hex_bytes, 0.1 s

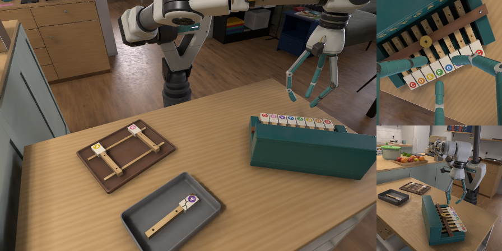R 342 381 568, 0 100 -4, -37 3 93, 45, tips 0 -29 200, 25 14 199, -24 15 200. Base. Camera 536, 0 65 76, 100 0 0

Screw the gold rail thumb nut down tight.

7D28A57B17F47F0801BEA800800800800800800800800800800800800
